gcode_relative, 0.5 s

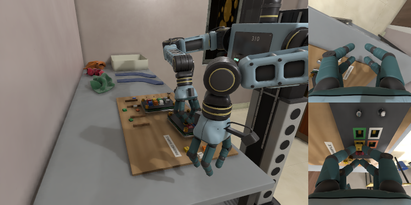R 395 65 63, -2 36 -93, -100 -7 0, 11, tips 19 -15 131, 19 12 131, -19 7 131, -19 -6 131. L 471 329 92, 0 -1 -100, 91 41 0, 21, tips 18 19 131, 19 -19 131, -19 -19 131, -19 19 131. Base. Camera 693 629 403, -25 -89 -39, -96 27 0

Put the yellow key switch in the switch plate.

T1 G91 G1 X-2.1 Y-0.4 Z-2.0 A0.0 B0.1 C0.5 S0.0
T2 G91 G1 X0.0 Y0.0 Z0.0 A0.0 B0.0 C0.0 S21.5
